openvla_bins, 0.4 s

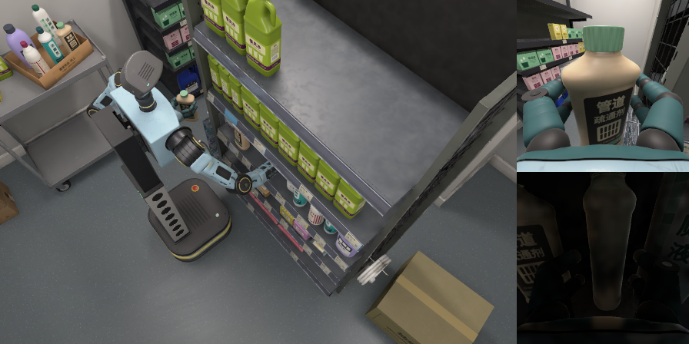R 341 -136 1828, 94 -30 14, 33 83 -46, 46, tips 19 -24 130, 19 38 131, -19 38 131, -19 -24 130. L -364 -357 1934, 51 -76 40, 86 44 -26, 79, tips 19 48 131, 19 -47 131, -19 -47 131, -19 47 131. Base. Camera 1655, -3 -48 -88

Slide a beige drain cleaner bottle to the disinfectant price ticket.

128 130 133 128 128 128 109 128 110 134 128 159 137 128 159 136 128 100 140 128 128 128 128 128 128 146 128 128 128 128 128 128 128 128 128 128 128 128 128 128 128
